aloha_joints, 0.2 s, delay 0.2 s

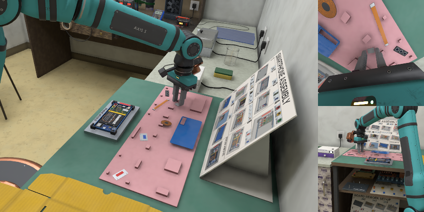R joints -41 15 95 0 70 -17, 614 484 27, 0 0 -100, -85 52 0, 25. Camera 749 -311 523, -21 81 -55, 95 31 9
[-0.719, 0.268, 1.656, -0.001, 1.215, -0.300, 0.23]

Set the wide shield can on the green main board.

[-0.720, 0.274, 1.669, -0.001, 1.196, -0.300, 0.23]
